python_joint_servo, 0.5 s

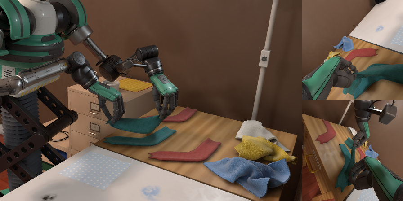R joints 47 61 -61 142 25 -74 59, 401 -109 262, 9 2 -100, 95 29 9, 0, tips 15 44 122, 21 56 125, 4 55 124, -12 53 122, -27 55 109. L joints 49 13 -41 98 27 -81 15, 551 -17 269, 1 0 -100, -85 53 -1, 0, tips 19 -49 121, 27 -58 126, 4 -52 124, -13 -50 122, -27 -52 109. Torso joints 201. Base. Camera 749 -1024 670, -22 92 -33, 97 25 7
right.servo_j([0.827, 1.056, -1.063, 2.477, 0.435, -1.289, 1.038])
right.gripper.move(0.000)
right.move_thumb(0.015, 0.044, 0.122)
right.move_index(0.021, 0.056, 0.125)
right.move_middle(0.004, 0.055, 0.124)
right.move_ring(-0.012, 0.053, 0.122)
right.move_little(-0.027, 0.055, 0.109)
left.servo_j([0.853, 0.223, -0.724, 1.703, 0.475, -1.412, 0.258])
left.gripper.move(0.000)
left.move_thumb(0.019, -0.049, 0.121)
left.move_index(0.027, -0.058, 0.126)
left.move_middle(0.004, -0.052, 0.124)
left.move_ring(-0.013, -0.050, 0.122)
left.move_little(-0.027, -0.052, 0.109)
torso.move(0.201)
base.move(0.000, 0.000, 0.000)

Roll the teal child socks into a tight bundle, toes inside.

right.servo_j([0.829, 1.056, -1.062, 2.471, 0.441, -1.285, 1.034])
right.move_thumb(0.017, 0.054, 0.118)
right.move_index(0.021, 0.048, 0.122)
right.move_middle(0.004, 0.053, 0.123)
left.servo_j([0.857, 0.220, -0.724, 1.694, 0.477, -1.412, 0.255])
left.move_thumb(0.020, -0.075, 0.105)
left.move_index(0.020, -0.036, 0.115)
left.move_middle(0.005, -0.045, 0.120)
base.move(0.002, 0.000, -0.002)
